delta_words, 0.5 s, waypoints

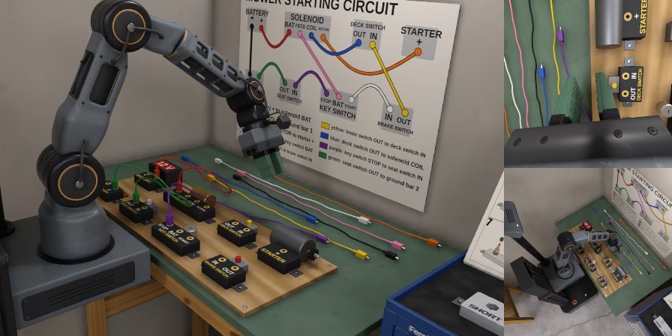R 67 429 1141, 38 86 -34, -66 0 -75, 22. Base. Camera 1448, 2 35 94, 100 -4 0

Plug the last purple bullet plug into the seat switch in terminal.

R right 81 down 62 away 25 tipnear 21 cw 6 tipright 21
